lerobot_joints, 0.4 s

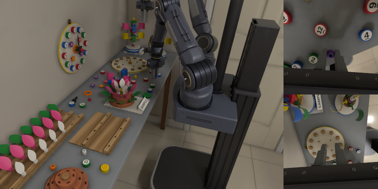R joints 17 27 -5 59 -17 86 71, 502 -461 302, 0 0 -100, -100 3 0, 20. L joints -51 63 1 93 -20 41 36, 329 -158 43, 0 0 -100, -53 -85 0, 18. Torso joints 527. Base. Camera 52 1056 680, 24 -81 -53, -95 -31 4
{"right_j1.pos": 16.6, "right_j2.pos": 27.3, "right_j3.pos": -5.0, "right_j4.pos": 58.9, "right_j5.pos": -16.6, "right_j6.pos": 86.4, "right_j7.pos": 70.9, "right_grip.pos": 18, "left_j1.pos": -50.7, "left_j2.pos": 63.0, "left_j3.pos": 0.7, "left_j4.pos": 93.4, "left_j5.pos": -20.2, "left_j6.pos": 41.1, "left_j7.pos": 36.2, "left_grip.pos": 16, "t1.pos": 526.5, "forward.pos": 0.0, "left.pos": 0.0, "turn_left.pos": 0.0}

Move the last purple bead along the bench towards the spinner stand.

{"right_j1.pos": 16.5, "right_j2.pos": 27.2, "right_j3.pos": -5.0, "right_j4.pos": 58.8, "right_j5.pos": -16.6, "right_j6.pos": 86.5, "right_j7.pos": 71.0, "right_grip.pos": 18, "left_j1.pos": -50.6, "left_j2.pos": 63.2, "left_j3.pos": 0.6, "left_j4.pos": 93.6, "left_j5.pos": -20.3, "left_j6.pos": 40.7, "left_j7.pos": 36.2, "left_grip.pos": 0, "t1.pos": 526.5, "forward.pos": -0.1, "left.pos": 0.1, "turn_left.pos": 0.0}
